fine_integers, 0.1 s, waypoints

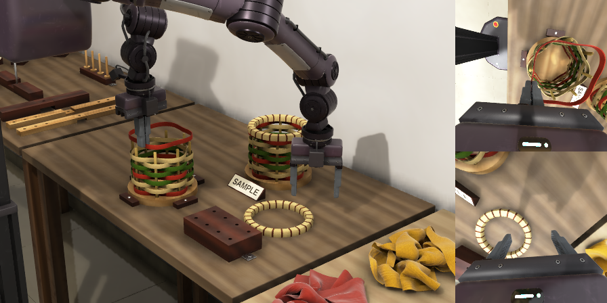R 539 -340 70, 0 0 -100, 71 -71 0, 84. L 281 -32 159, 0 0 -100, 100 4 0, 2. Base. Camera -565 -1444 821, 56 73 -39, 79 -61 -1
53945,-34042,6972,29005,11995,24,8391,28070,-3192,15934,21712,22690,37,152,0,0,0

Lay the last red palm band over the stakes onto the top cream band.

53965,-34040,6951,29008,11996,22,8391,28248,-3174,14148,21710,22695,31,0,6,20,-1
